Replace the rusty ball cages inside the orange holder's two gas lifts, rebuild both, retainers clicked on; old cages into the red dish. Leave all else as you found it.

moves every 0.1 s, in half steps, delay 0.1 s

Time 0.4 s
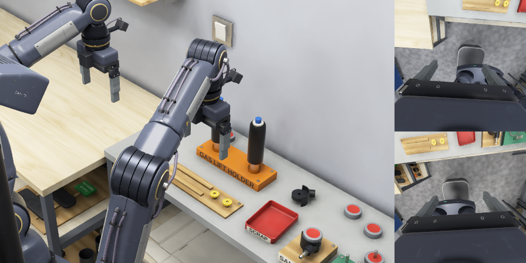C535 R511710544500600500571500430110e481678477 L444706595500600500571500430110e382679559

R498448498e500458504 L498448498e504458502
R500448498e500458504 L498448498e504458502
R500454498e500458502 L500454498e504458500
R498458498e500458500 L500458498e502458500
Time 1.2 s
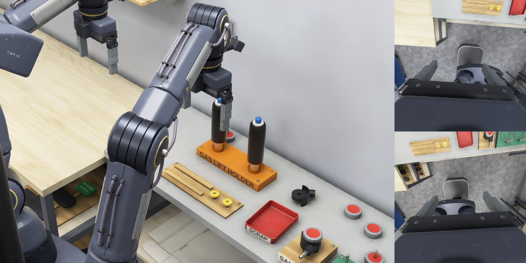C535 R511690544500600500571500430110e481660477 L444686595500600500571500430110e383661559

R500460498e500458500 L498460498e500458500
R498466496e500458496 L500468498e496458500
R498480498e500468494 L500480498e496470498
R498494498
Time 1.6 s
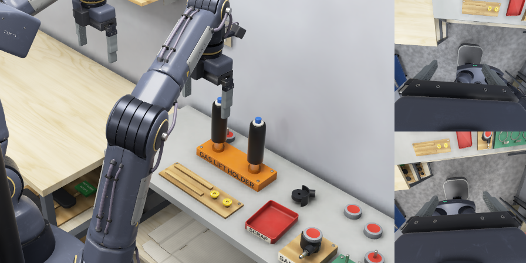C535 R511682544500600500571500430110e481649477 L445678595500600500571500430110e382650559

hold
hold
hold
hold
B506502500
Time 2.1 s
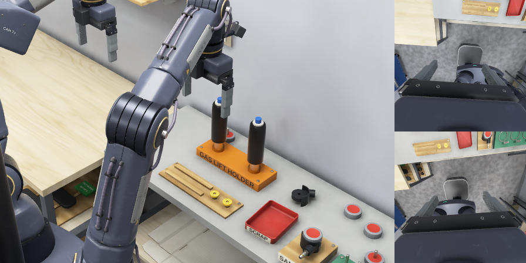C535 R511682544500600500571500430110e481649476 L445678595500600500571500430110e382650559

B517506501
B529511502
B541515503
B550517504
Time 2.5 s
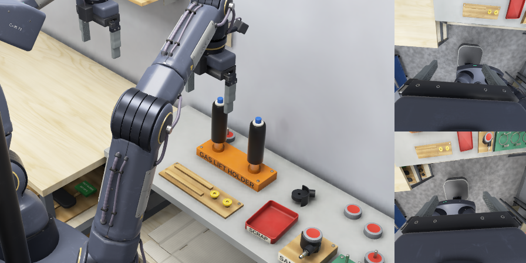C535 R515682553500600500571500430110e487649488 L448678603500600500571500430110e387650571

B554519504
B558521504
B557520504
B554519504
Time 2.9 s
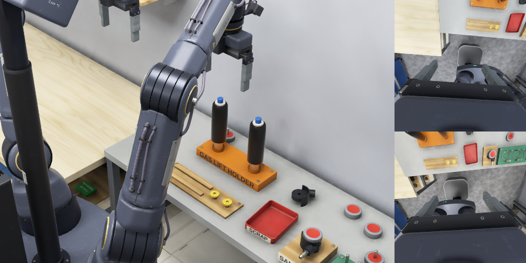C535 R524682575500600500572500431110e495649507 L457678624500600500572500431110e395650588

B547517503
B537513502
B527509502
B515505501
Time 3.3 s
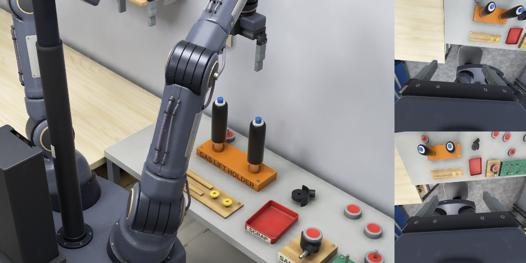C535 R533682597500600500573500431110e504649527 L465678646500600500573500431110e403650608

hold
hold
hold
hold
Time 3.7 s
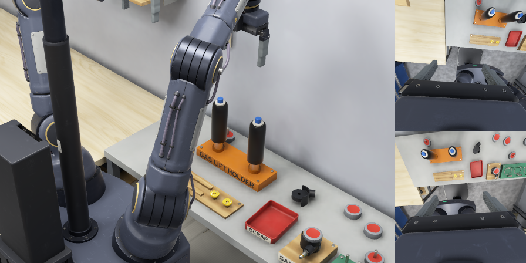C535 R534682599500600500573500431110e506649531 L466678648500600500573500432110e404650611

hold
hold
hold
hold
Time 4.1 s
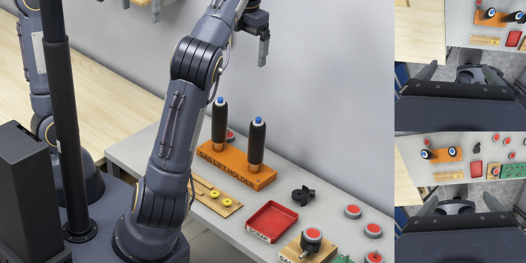C535 R534682600500600500573500431110e506649531 L466678649500600500573500432110e405650611

R504514506500500500460 L502518502500500500460
R509532515500500500460 L503542508500500500460
R516556527500500500460 L507568515500500500460
R522574538 L511590519
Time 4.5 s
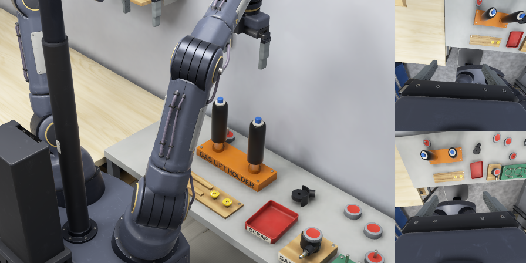C535 R536687602500600500573500431110e507650534 L467685650500600500573500432110e403650611

R523584542 L511602521500500500460
R525590544502500500460 L511608521
R525588544502500500460 L511606521
R525588546500500498461 L513606523502500498500
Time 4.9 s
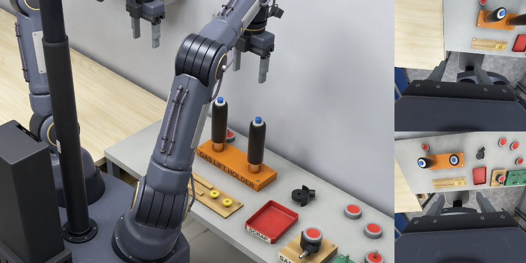C535 R541707612499600500573500431070e510653542 L469708655499600499573500432066e405651613

R525590546 L513604523
R527590544 L509600521
R525584542502500500500 L507574515
R523578540 L505550508
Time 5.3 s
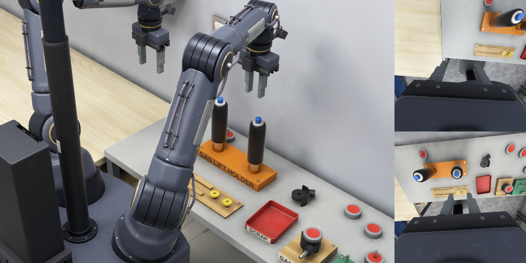C535 R546724621500600499573499431031e512657551 L472728660500600500573500432066e409652617

R518560529 L502522502
R511538517
R503516508
hold
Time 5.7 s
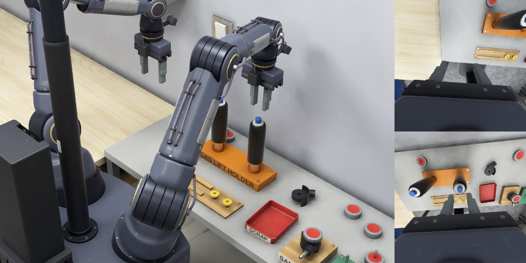C535 R550738629500600500573500431031e516663560 L472735661500600500573500432066e411652618

R500500498
L500500498
hold
hold
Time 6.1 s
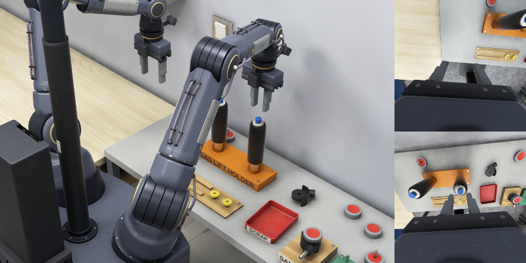C535 R551739629500600500573500431031e516664560 L472735661500600500573500432066e411652618

hold
hold
hold
R498496496 L498496496
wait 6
R500512496
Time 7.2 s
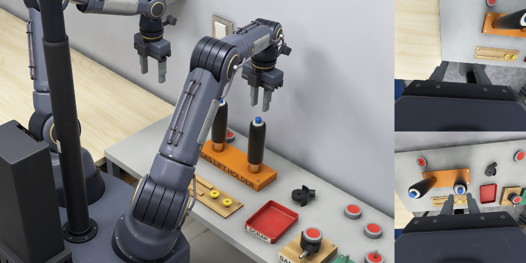C535 R550739629500600500573500431031e516664560 L472735661500600500573500432066e411652618

R500528496
R498542498
R498550498
R498540498
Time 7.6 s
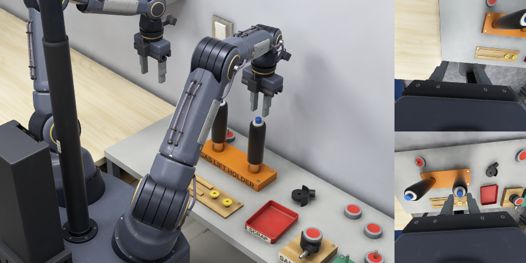C535 R551744629500600500573500431031e516664561 L472735661500600500573500432066e411652618

R498522498
R498508496
hold
R500498498
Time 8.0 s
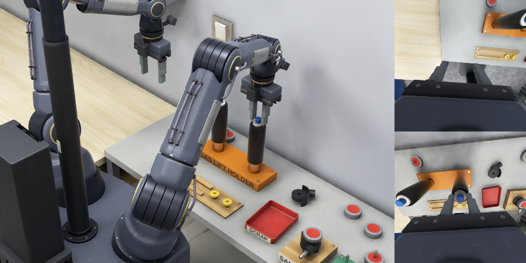C535 R550750629500600500573500431031e517666562 L472735661500600500573500432066e411652618

hold
R500498498500500500469
hold
hold
hold
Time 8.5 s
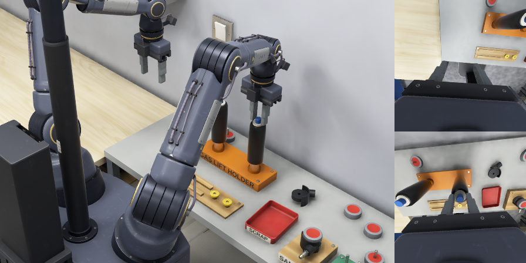C535 R550750629500600500573500431017e517666562 L472735661500600500573500432066e411652618

hold
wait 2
R500492498
R500486498
R500478498
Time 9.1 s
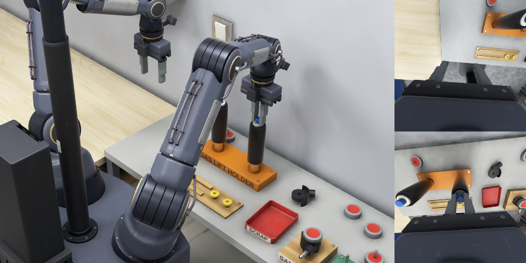C535 R550750629500600499573500431017e517666562 L472735661500600500573500432066e411652618

R500470498
R500472496
R500478498
R498484498
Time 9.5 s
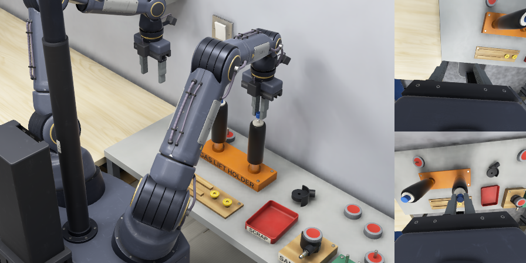C535 R551745629500600500573500431017e517665561 L472735661500600500573500432066e411652618

hold
hold
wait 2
R494484496
R485468491
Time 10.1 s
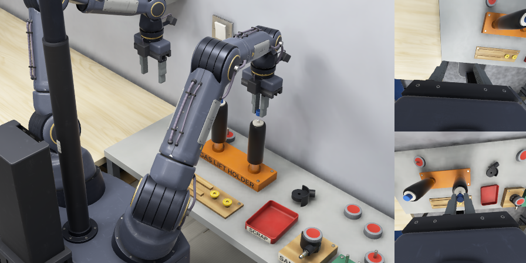C535 R550744628500600500573500431017e516664560 L472735661500600500573500432066e411652618

R459470481
R434484472
R412496464e456464461
R402508459
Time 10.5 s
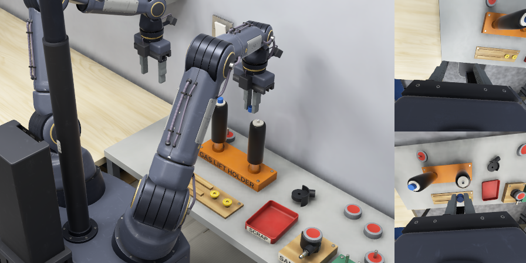C535 R542739625500600500573500431017e512659555 L472735661500600500573500432066e411652618

R402526459
R410542462
R422562467
R438578474
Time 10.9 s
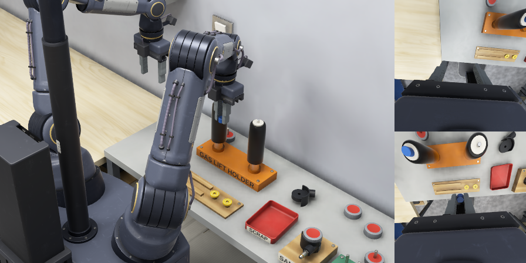C535 R519746616500600500573500431017e502653547 L472735661500600500573500432066e411652618

R455594481
R473600488
R484608493
R494606496
